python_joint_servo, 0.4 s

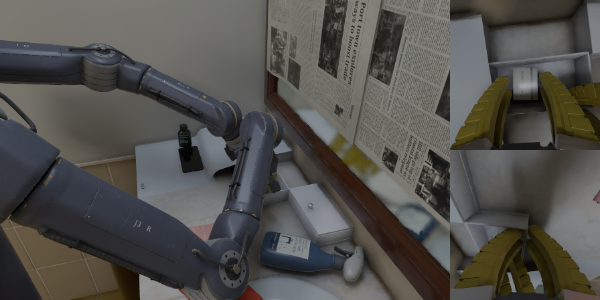R joints 31 31 -23 95 89 -125 15, 606 -301 23, 14 16 -98, -80 60 -2, 2. L joints 77 -17 -115 47 89 -50 -126, 689 -264 26, 37 -28 -88, -60 -80 0, 56. Camera -3 -722 647, 64 55 -54, 64 -77 -4
right.servo_j([0.533, 0.534, -0.399, 1.657, 1.551, -2.173, 0.267])
right.gripper.move(0.002)
left.servo_j([1.351, -0.301, -2.004, 0.821, 1.561, -0.877, -2.207])
left.gripper.move(0.056)

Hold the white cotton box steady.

right.servo_j([0.541, 0.532, -0.396, 1.636, 1.546, -2.167, 0.249])
right.gripper.move(0.000)
left.servo_j([1.471, -0.237, -1.989, 1.016, 1.575, -0.943, -2.077])
